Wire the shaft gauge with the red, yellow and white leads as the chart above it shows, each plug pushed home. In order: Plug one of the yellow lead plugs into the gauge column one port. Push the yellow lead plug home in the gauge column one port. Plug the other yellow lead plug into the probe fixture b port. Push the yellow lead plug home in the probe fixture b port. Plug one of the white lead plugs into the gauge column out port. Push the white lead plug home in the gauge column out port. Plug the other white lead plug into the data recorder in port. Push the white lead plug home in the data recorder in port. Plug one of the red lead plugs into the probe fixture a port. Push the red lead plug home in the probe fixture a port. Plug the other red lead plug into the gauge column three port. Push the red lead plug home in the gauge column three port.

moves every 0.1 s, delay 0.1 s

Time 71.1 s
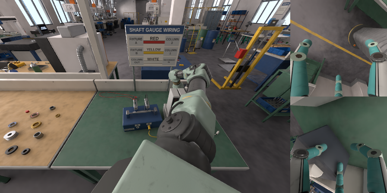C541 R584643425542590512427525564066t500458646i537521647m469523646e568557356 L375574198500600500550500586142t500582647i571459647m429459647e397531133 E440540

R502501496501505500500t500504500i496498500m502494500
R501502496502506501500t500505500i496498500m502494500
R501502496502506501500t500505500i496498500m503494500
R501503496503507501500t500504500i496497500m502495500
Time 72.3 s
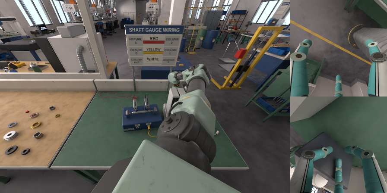C541 R584647423543590510442519580035t500474646i523513647m479512646e568558356 L375574198500600500550500586142t500582647i571459647m429459647e396531133 E440540

R497507494506512500500t500504500i496498500m504498500
R498507495505512500500t500504500i495498500m504498500
R502506497504509500500t500504500i495498500m504498500
R507504500t500504500i495497500m504497500
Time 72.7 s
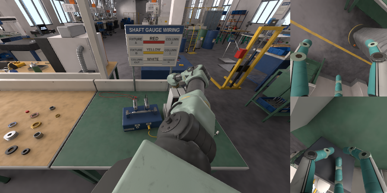C541 R583649422545589510452514587025t500479646i518511647m484510647e567559356 L375574198500600500550500586142t500582647i571459647m429459647e397531133 E440540

R511501501t500504500i496497500m504497500
R513500501t500504500i496497500m504497500
R514499498t500504500i495497500m504498500
R515498496t500504500i495497500m505498500
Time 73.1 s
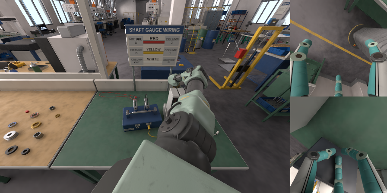C541 R586650422545589510455513588014t500483646i513507647m488507647e566561357 L375574198500600500550500586142t500582647i571459647m429459647e397531133 E440540

R516498494t500504500i495497500m505498500
R517498493t500504500i495497499m503497500
R517498493t500504500i495497499m502495500
R516498494t500504500i494497499m501495500
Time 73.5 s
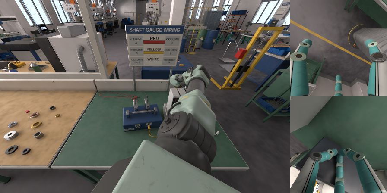C541 R589650421545589510454513588004t500488646i509504647m496508647e568560356 L375574198500600500550500586142t500582647i571459647m429459647e397531133 E440540

R516498495t500504500
R514498496t500504500
R509498497t500505500
R503497498t500503498i491497496m502490497
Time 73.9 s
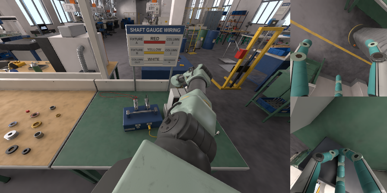C541 R591650420545588511454513588002t500492647i509503648m499510647e570558356 L376574198500600500550500586142t500582647i571459647m429459647e398531133 E440540

R494493500t500510494i481491489m511484490
R486489502t500518488i472486479m521479481
R480484503t500523484i466484471m526477473
R476481504i466485472m526479474
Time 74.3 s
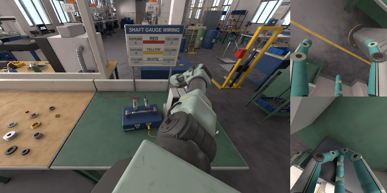C541 R590649420546588510454514588000t500494646i508500648m499506646e569558356 L375574198500600500550500586142t500582647i571459647m429459647e397531132 E440540

R478480504
R483482503
R490487502
Rt500522486
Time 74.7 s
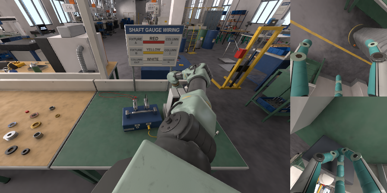C541 R582644422545589510455513588000t500495645i508499648m501506645e569557356 L375574198500600500550500586142t500582647i571459647m429459647e397531133 E440540

hold
hold
hold
hold
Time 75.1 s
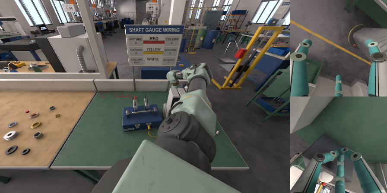C541 R581643422545589510455513588000t500495645i509499648m501506645e568557356 L375574198500600500550500586142t500582647i571459647m429459647e396531133 E440540

hold
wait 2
R499499498
hold
hold
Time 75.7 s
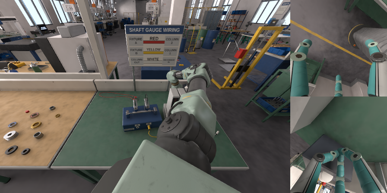C541 R581643422545589510455513588000t500495645i509499648m501506645e568557356 L375574198500600500550500586142t500582647i571459647m429459647e397531133 E440540

hold
hold
R501499496501504499500
R502500494503508498500
R503502490504512497500
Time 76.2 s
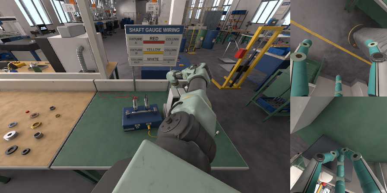C541 R581643422545589510456513589000t500495645i509499648m501506645e568557356 L375574198500600500550500586142t500582647i571459647m429459647e397531133 E440540

R504503488505515496500
R505503487505517495500
R506503487505518495500
R507503488505518495500
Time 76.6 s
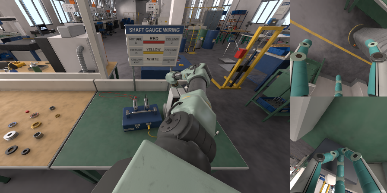C541 R582644420549587508466511594000t500495645i509499648m501506645e568557356 L375574198500600500550500586142t500582647i571459647m429459647e397531133 E440540

R508504489504518494500
R508504490504517494500
R509505491503516495500
R511505494503513495500
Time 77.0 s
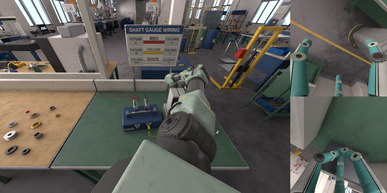C541 R584645416555583501487507599000t500495645i509499648m501506645e566560357 L375574198500600500550500586142t500582647i571459647m429459647e397531133 E440540

R514505496502511496500
R515504497
R517501497
R518499496
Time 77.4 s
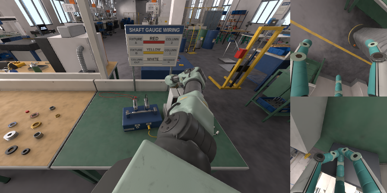C541 R587647415558581496499505600000t500495645i509499648m501506645e564563358 L375574198500600500550500586142t500582647i571459647m429459647e397531133 E440540

R519498494
R520498493
R520498493
R521498493m523479476
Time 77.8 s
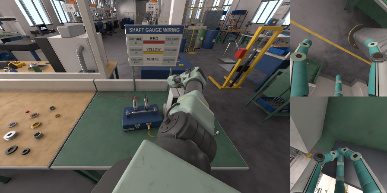C541 R593648414559581496501505600000t500495645i509499648m502506645e566562357 L375574198500600500550500586142t500582647i571459647m429459647e397531133 E440540

R523498493500501500500
R523499494m519479478
R520500495t500515489i465494475m511480483
R517500496t500503498i481505491m497484496
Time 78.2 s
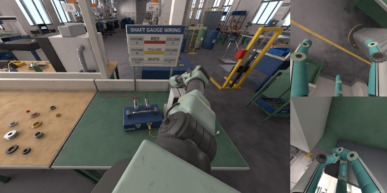C541 R598647412560580496500504600013t500507639i501484639m519506636e569560357 L376574198501600500550500586142t500582647i571459647m429459647e398531133 E440540

Rt500492506i494513502m484491507
Rt500485510i502518506m475495513
Rm475495512
hold
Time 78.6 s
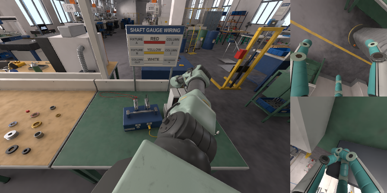C541 R599647412559580497500504600017t500511637i503485642m521507635e569559357 L376574198500600500550500586142t500582647i571459647m429459647e398531133 E440540

hold
hold
hold
hold
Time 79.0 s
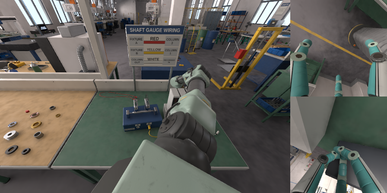C541 R599648411560580497500504600007t500503643i509488645m515506639e569559357 L376574198500600500550500586142t500582647i571459647m429459647e398531133 E440540

hold
hold
hold
hold
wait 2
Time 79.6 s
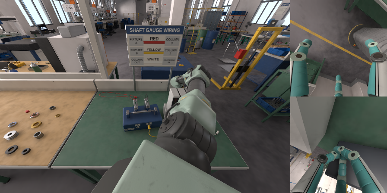C541 R599648411560580497500504600006t500502643i509488645m515505640e569559357 L375574198500600500550500586142t500582647i571459647m429459647e397531133 E440540

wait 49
R503497502
R498496503
R489494505
R480490507t500495503i496512502m484499507
R473485509t500492503i498513502m481501507
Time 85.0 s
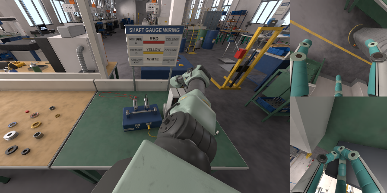C541 R597647412560580496501504600005t500502643i509488645m513505640e568560356 L375574198500600500550500586142t500582647i571459647m429459647e397531133 E440540

R469482509t500485503i504516502m476504507
R471479509t500484502i507518501m474505506
R475478508t500485502i506514500m478506505
R481480507t500490501i504509500m487502502
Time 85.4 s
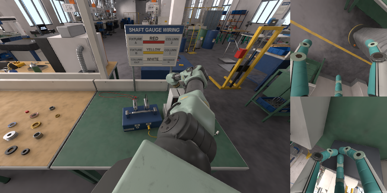C541 R588643415559581495501505600010t500487646i514504647m492509645e566560357 L375574198500600500550500586142t500582647i571459647m429459647e397531133 E440540

R485482506t500496499i502505500
hold
Rt500499500
hold
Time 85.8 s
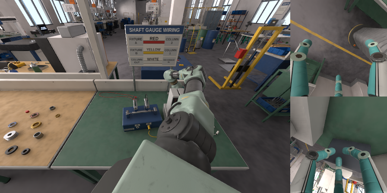C541 R584638417559581495501505600023t500482646i517510647m483510647e565560358 L375574198500600500550500586142t500582647i571459647m429459647e397531133 E440540

hold
hold
R493488500503499505500
R485477502506497511500
R473462504508495519500
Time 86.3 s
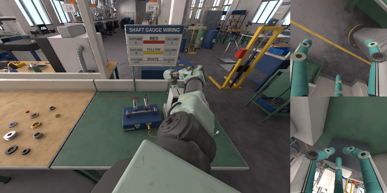C541 R583637417557582496501504600024t500480647i517510647m483510647e565560357 L375574198500600500550500586142t500582647i571459647m429459647e397531133 E440540

R463451505508493526500e530466482
R457443504507491530500
R457440503506490533500
R465445500505491531500
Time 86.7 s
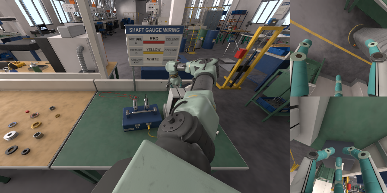C541 R571624419535593507494495600024t500480647i517510647m483510647e573550353 L375574198500600500550500586142t500582647i571459647m429459647e397532133 E440540

R474452498504492529500
R485462495504494524500
R493471494504496518500
R498482494503498512500
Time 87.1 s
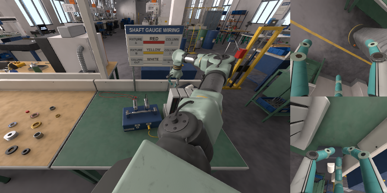C541 R563610420506599513488488599024t500480647i517510647m483510647e581544346 L375574198500600500550500586142t500582647i571459647m429459647e396531133 E440540

hold
R500495497
hold
hold
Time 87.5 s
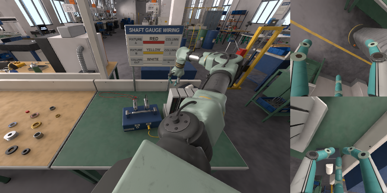C541 R562607419499599515488485598024t500480647i517510647m483510647e584542343 L375574198500600500550500586142t500582647i571459647m429459647e396531133 E440540

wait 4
R501498499
hold
hold
hold
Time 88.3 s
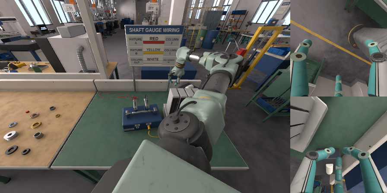C541 R562607419498599515488485598024t500480647i517510647m483510647e584542343 L375574198500600500550500586142t500582647i571459647m429459647e396531133 E440540

hold
B497498500
B492496500
B485492500
B479489500
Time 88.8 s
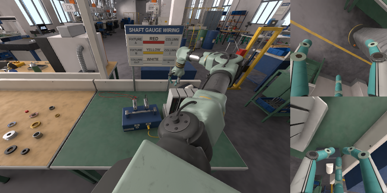C541 R563607419499599515488485598024t500480647i517510647m483510647e585542343 L375575198501600500550500586142t500582647i571459647m429459647e397531133 E440540

B472485500
B466482500
R502499499 B460478500
B455475500
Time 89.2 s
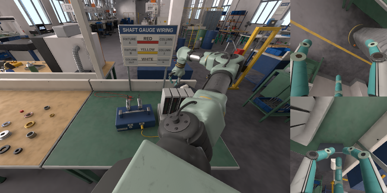C541 R563607418499599515488485598024t500480647i517510647m483510647e586542343 L376574198500600500550500586142t500582647i571459647m429459647e398532132 E440540

B450473500
B446471501
B442469501
B439467500
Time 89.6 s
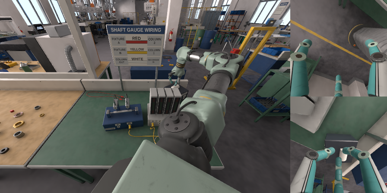C541 R563607418498599515488485598024t500480647i517510647m483510647e582542343 L375574198500600500550500586142t500582647i571459647m429459647e394531133 E440540

B435465500
B433463500
B431462501
B430462500
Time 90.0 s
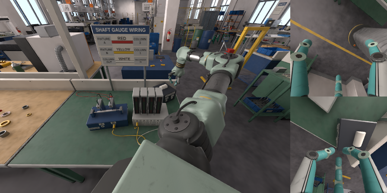C541 R562607419498599515488485598024t500480647i517510647m483510647e581542343 L375574198500600500550500586142t500582647i571459647m429459647e393532133 E440540

B429462500
B429462500
B430463500
B432463500
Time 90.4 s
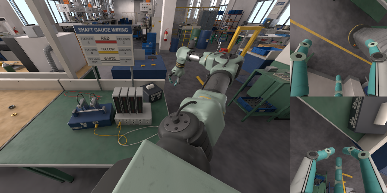C541 R562607419498599515488485598024t500480647i517510647m483510647e581542343 L375574198500600500550500586142t500582647i571459647m429459647e392531133 E440540

B434464500
B436465501
B439467501
B442469500
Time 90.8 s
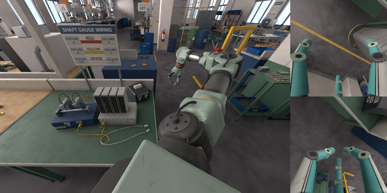C541 R562607419498599515488485598024t500480647i517510647m483510647e581542343 L375574198500600500550500586142t500582647i571459647m429459647e392531133 E440540

B446471500
B451474500
B457476500
B462479500
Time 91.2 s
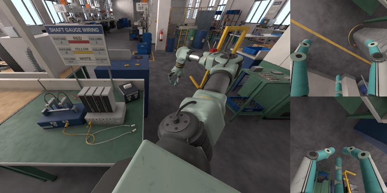C541 R561607419498599515488485598024t500480647i517510647m483510647e583542343 L374574198500600500550500586142t500582647i571459647m429459647e395532133 E440540

B467482500
B473486500
B480489500
B486493500
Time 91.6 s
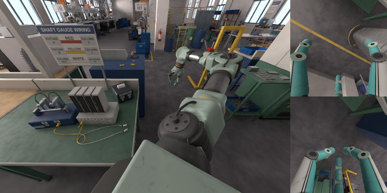C541 R561607419498599515488485598024t500480647i517510647m483510647e582542343 L374574198500600500550500586142t500582647i571459647m429459647e394532133 E440540

B492496500
hold
hold
hold
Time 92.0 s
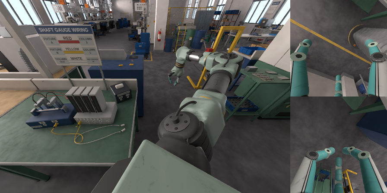C541 R561607419498599515488485598024t500480647i517510647m483510647e584542343 L374574198500600500550500586142t500582647i571459647m429459647e396532133 E440540

hold
hold
hold
hold
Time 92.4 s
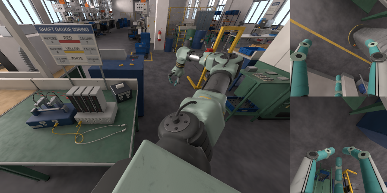C541 R562607419498599515488485598024t500480647i517510647m483510647e585542343 L375574198500600500550500586142t500582647i571459647m429459647e397531133 E440540

hold
hold
R497507497503494500500
R493517494506487501500
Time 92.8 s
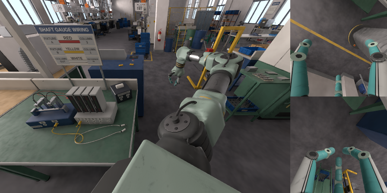C541 R562607419498599515488485598024t500480647i517510647m483510647e585542343 L375574198500600500550500586142t500582647i571459647m429459647e396531133 E440540

R486531492511478503500
R479541491513471505500
R471547493514465506500
R463549496513462507500
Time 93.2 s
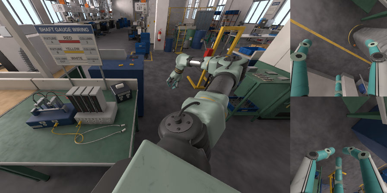C541 R558616417492597523468475592024t500480647i517510647m483510647e588543340 L375574198500600500550500586142t500582647i571459647m429459647e396531133 E440540

R454548501511460507500
R445545505508460506500 L500499499
R437540507505459504500
R429535508503459501500
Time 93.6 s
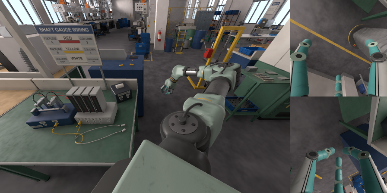C541 R546629418477593527441464572024t500480647i517510647m483510647e587550342 L375574198500600500550500586142t500582647i571459647m429459647e396531133 E440540

R423529506500460498500
R418523503498461494500
R415516495496463489500
R414511486496464485500
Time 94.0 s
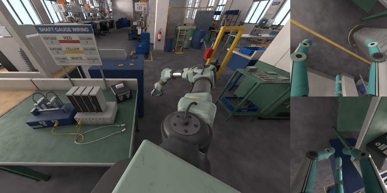C541 R521640420468594514414465538024t500480647i517510647m483510647e573557353 L375574198500600500550500586142t500582647i571459647m429459647e396531133 E440540

R416505474496465481500e430509529
R420500463497466478500e431504524
R428495451499468475500e436498519
R434490441502469473500
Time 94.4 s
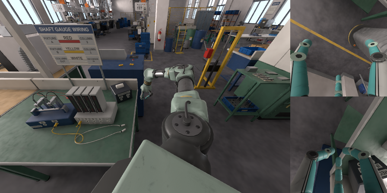C541 R499643414480598502402480509024t500480647i517510647m483510647e553561362 L375574198500600500550500586142t500582647i571459647m429459647e397531132 E440540

R442488433504470473500
R448486427506470473500
R454486423508471474500
R457486420510472474500
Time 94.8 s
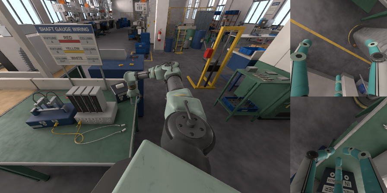C541 R481641396508600502403508477024t500480647i517510647m483510647e537559366 L375574198500600500550500586142t500582647i571459647m429459647e397531132 E440540

R459489418512474474500e414485497 Le499500501
R458493417514476473500
R455501420517479472500
R452510424519483472500
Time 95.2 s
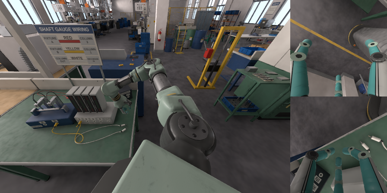C541 R468637373531593518419536454024t500480647i517510647m483510647e514555367 L375574198500600500550500586142t500582647i571459647m429459647e397531132 E440540

R453520434519488474500
R456527446518494477500e388528437
R464528460515498482500e416538442
R473525471511500487500
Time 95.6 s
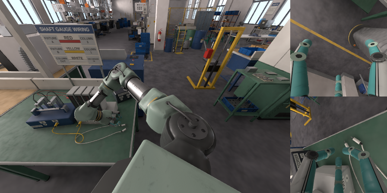C541 R453643352553573542443568454024t500480647i517510647m483510647e477556354 L376574198500600500550500586142t500582647i571459647m429459647e398531133 E440540

R485517483507500492500
R493509491503500496500
hold
hold
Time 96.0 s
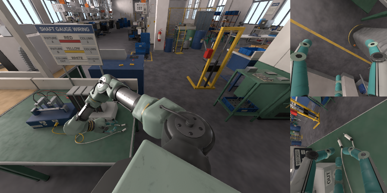C541 R448648346560564548450577460024t500480647i517510647m483510647e462564342 L376574198500600500550500586142t500582647i571459647m429459647e398531133 E440540

hold
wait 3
R502499502
R503500503
hold
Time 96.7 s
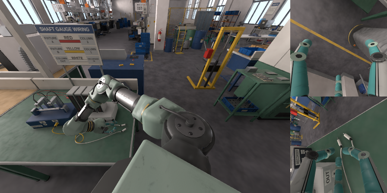C541 R448648346560564548450577460024t500480647i517510647m483510647e461565341 L376574198500600500550500586142t500582647i571459647m429459647e398531133 E440540

R502500502
hold
hold
hold
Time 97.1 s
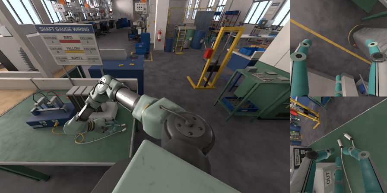C541 R448648347560564548450577460024t500480647i517510647m483510647e462565341 L376574198500600500550500586142t500582647i571459647m429459647e398531133 E440540

R502498500
R502498499
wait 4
R507501505
R513503509500501500500
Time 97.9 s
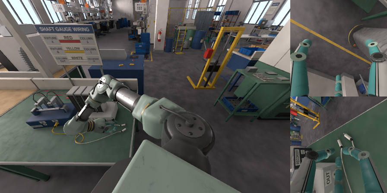C541 R448648346560564548450577460024t500480647i517510647m483510647e462565341 L376574198500600500550500586142t500582647i571459647m429459647e398531133 E440540

R521507515
R526511519
R527514520
R525517518
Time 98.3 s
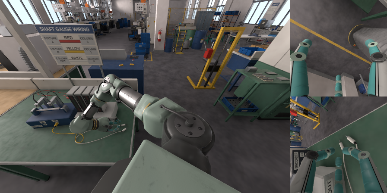C541 R453650350560564547449577460024t500480647i517510647m483510647e465566345 L376574198500600500550500586142t500582647i571459647m429459647e398531133 E440540

R520518514
R514517510
R509516506
R505513503
